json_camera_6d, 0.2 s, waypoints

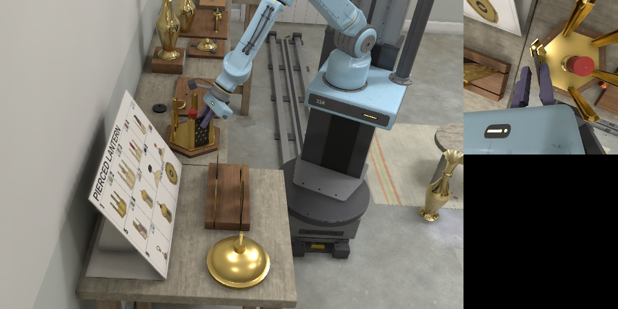R -93 -105 1493, -56 78 27, -49 -58 65, 16. Base. Camera 986, 6 -77 -63
{"arm": {"position": [-0.093, -0.105, 1.493], "rotation": [-0.665, -0.233, -0.710, -0.493, -0.577, 0.651], "gripper": 0.016}, "base": [0.000, 0.000, 0.000]}

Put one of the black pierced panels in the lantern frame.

{"arm": {"position": [-0.093, -0.117, 1.486], "rotation": [-0.664, -0.233, -0.711, -0.495, -0.576, 0.651], "gripper": 0.016}, "base": [0.000, 0.000, 0.000]}
